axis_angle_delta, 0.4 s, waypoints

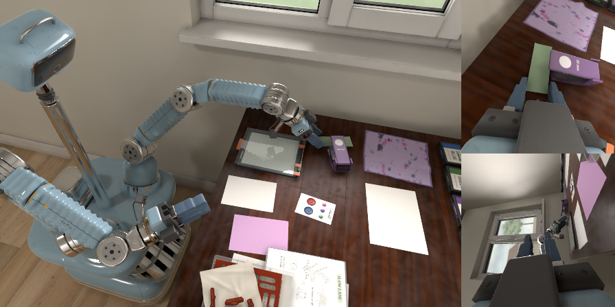R 481 -156 849, 75 63 21, 16 14 -98, 26. L 738 247 763, 68 18 -71, 26 -96 1, 45. Camera 666 -537 1480, -19 65 -73, 96 28 0

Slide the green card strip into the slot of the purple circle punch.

right position: 0.0 0.0 0.0
left position: 0.1 -0.6 -0.1; gripper: 4.3
